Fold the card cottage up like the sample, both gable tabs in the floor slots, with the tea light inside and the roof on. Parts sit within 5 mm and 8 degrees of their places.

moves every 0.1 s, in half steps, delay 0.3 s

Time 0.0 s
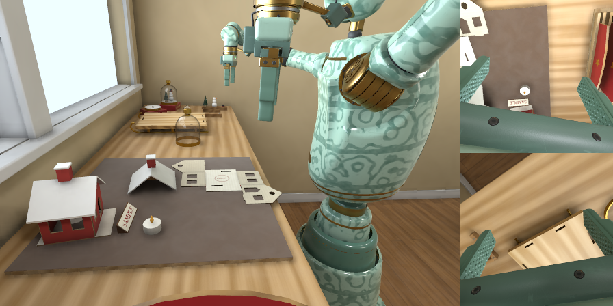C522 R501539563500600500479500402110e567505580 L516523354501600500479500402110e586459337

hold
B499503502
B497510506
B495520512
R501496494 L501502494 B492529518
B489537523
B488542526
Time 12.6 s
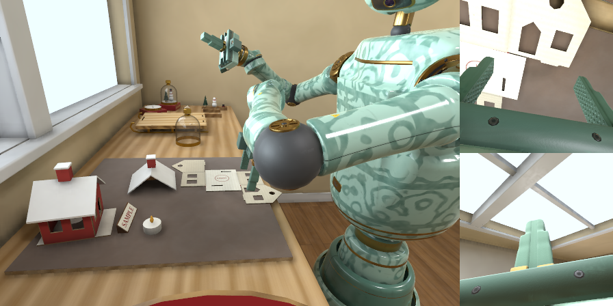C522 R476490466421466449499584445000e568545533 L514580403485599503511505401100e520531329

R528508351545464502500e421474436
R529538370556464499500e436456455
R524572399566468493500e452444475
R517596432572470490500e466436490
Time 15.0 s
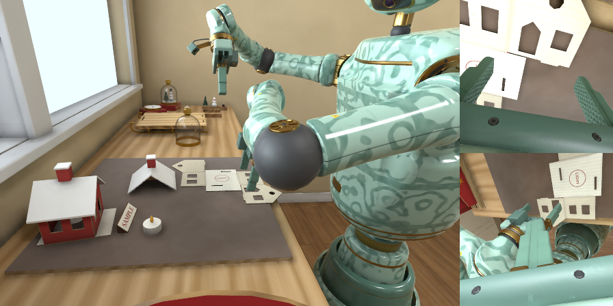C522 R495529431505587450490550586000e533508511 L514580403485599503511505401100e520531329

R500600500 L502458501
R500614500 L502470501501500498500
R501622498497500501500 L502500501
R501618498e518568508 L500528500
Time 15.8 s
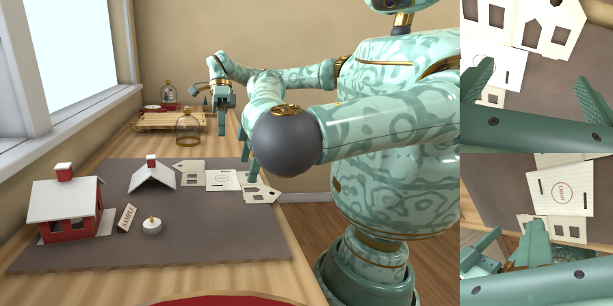C522 R495563431506586450491551586000e536529513 L513576403486599504511505401100e519527329

R500530500
L500498500
hold
hold
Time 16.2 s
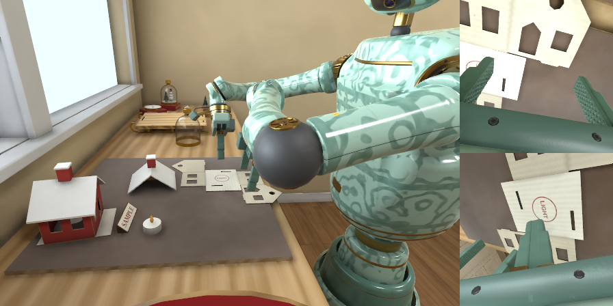C522 R495580431506586450490551586000e539538513 L514580403486599504511505401100e519531329

hold
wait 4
R501514503 L499516497
R501532503503502499500 L498534495e510534494
R499542502 L499542493499502502500e514540496
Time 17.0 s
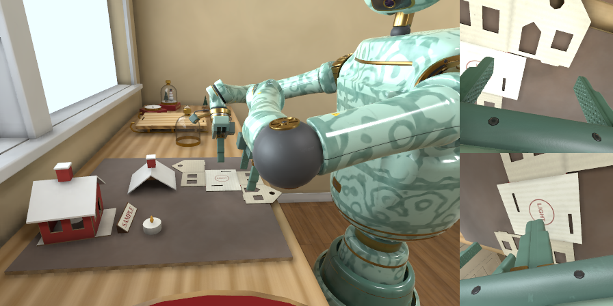C522 R495581431506586450490550586000e539539513 L513580403486599504511505401100e519531329

R499542502502500501500 L498542495e514536496
R501534503 L500536496
R502524501 L501526498
R500512500 L500512500
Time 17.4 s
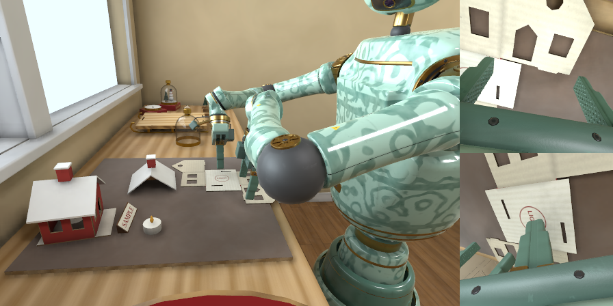C522 R495588432506587451491549586000e540542512 L513587402486599503510505401100e521536328

R500510500 L502506501
hold
hold
L502502505
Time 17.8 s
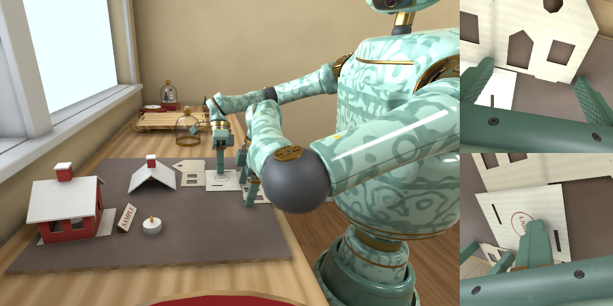C522 R495592432505587451491549586000e541544512 L513591402485599503510504401100e523540328

L501502510
L500500512
hold
L499498506
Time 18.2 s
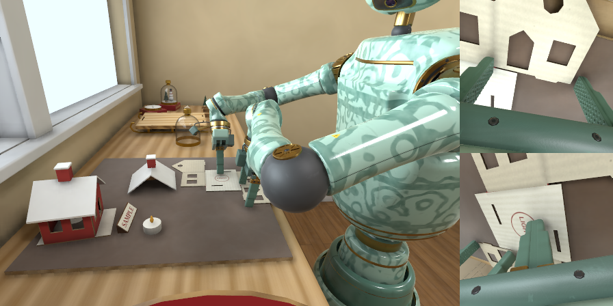C522 R495592432505587451491549586000e541544512 L513591402485599502510504401101e522540329

L500494504
L499488502
L500480504
L499474506
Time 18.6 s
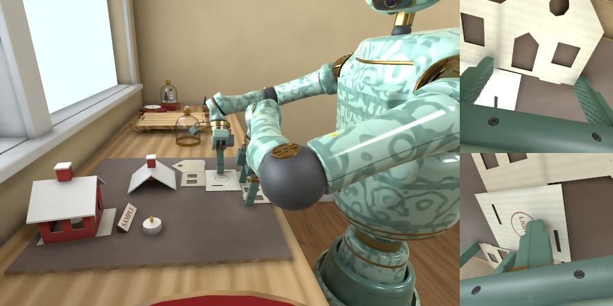C522 R495592432505587451491549586000e541544512 L513591403485599503510504401100e522540330

L500470509
L499468511
L499468513
L498472515
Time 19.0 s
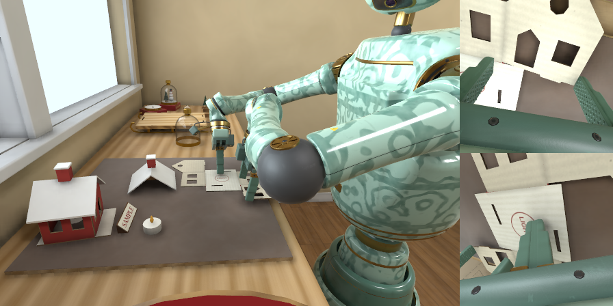C522 R495592432505587451491549586000e541544512 L513587403486599503510505401100e521537330

L499476513
L506486497
L518498480e507508474
L531518478
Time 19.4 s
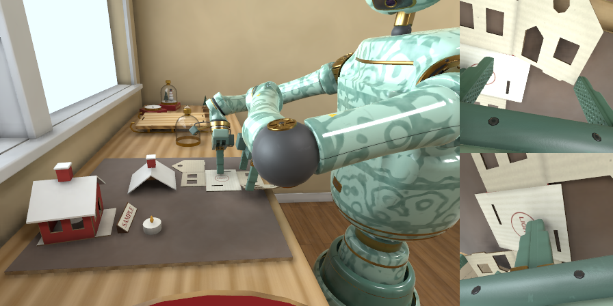C522 R495592432505587451491549586000e541544512 L513581405485599503510504401100e519532332

L540538486502500501500
L540544497
L537540503
L527528506
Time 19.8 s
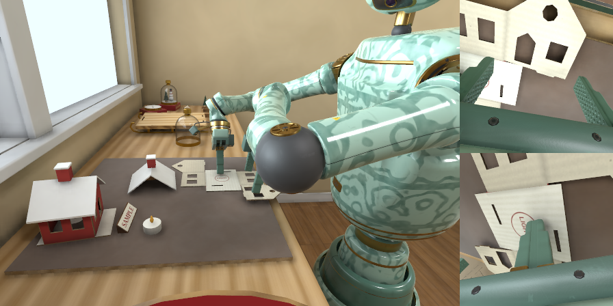C522 R495592432505587451491549586000e541544512 L518583402485599504510505401100e520533329

L516516504
L508506502
hold
hold
